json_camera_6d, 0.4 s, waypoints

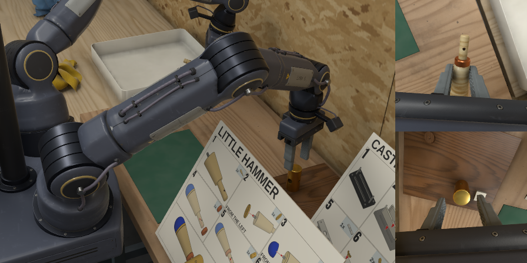R 233 65 1365, -2 83 56, -71 38 -59, 51. L 15 -184 1651, -37 77 53, 4 -55 83, 26. Base. Camera 917, 2 -83 -56
{"right": {"position": [0.233, 0.065, 1.365], "rotation": [0.700, 0.413, -0.582, -0.713, 0.382, -0.588], "gripper": 0.051}, "left": {"position": [0.015, -0.184, 1.651], "rotation": [-0.929, -0.325, -0.176, 0.037, -0.555, 0.831], "gripper": 0.026}, "base": [0.000, 0.000, 0.000]}

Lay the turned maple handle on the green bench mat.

{"right": {"position": [0.233, 0.069, 1.366], "rotation": [0.700, 0.413, -0.582, -0.714, 0.382, -0.587], "gripper": 0.051}, "left": {"position": [0.017, -0.186, 1.652], "rotation": [-0.931, -0.327, -0.164, 0.050, -0.557, 0.829], "gripper": 0.000}, "base": [0.000, 0.000, 0.000]}
